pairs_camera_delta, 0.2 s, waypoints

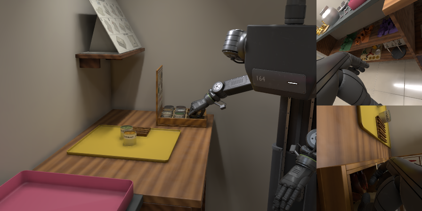R 190 65 1760, -22 73 65, -92 6 -38, 9, tips 14 24 90, 14 55 92, 6 36 62, -8 34 55, -18 32 50. L 383 288 996, 0 97 23, 86 -12 49, 81, tips 13 10 103, 18 -89 104, 3 -90 105, -11 -90 102, -24 -88 86. Base. Camera 521, 0 -97 -24

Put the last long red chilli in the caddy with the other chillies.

R: position x=+0 y=-26 z=-7 rotation rx=-0.1 ry=+0.1 rz=+0.0 grip=-1 thumb thumb_x=+0 thumb_y=+0 thumb_z=+0 index index_x=+0 index_y=+0 index_z=+0 middle middle_x=+0 middle_y=+0 middle_z=+0 ring ring_x=+0 ring_y=+0 ring_z=+0 little little_x=+1 little_y=+0 little_z=+0 | L: position x=+0 y=+0 z=+0 rotation rx=+0.0 ry=+0.0 rz=-0.1 | base forward=+0 left=+0 turn_left=+0.0
